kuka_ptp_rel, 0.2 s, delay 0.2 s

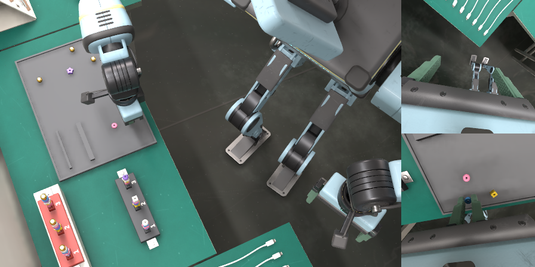R joints 138 51 -118 113 -85 73 -96, 476 -255 843, 0 0 -100, -42 -91 0, 15. L joints 7 132 40 115 128 -81 45, 426 284 1055, 0 0 -100, 0 -100 0, 110. Torso joints 352. Base. Camera 833 216 2099, -32 -22 -92, -64 76 4

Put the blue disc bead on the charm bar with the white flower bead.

R: PTP_REL {A1 -0.37, A2 -6.37, A3 2.81, A4 -8.28, A5 3.25, A6 2.39, A7 -1.95}
R: GRIP(12.4)
L: PTP_REL {A1 -0.01, A2 0.03, A3 0.00, A4 0.12, A5 -0.01, A6 0.07, A7 0.11}
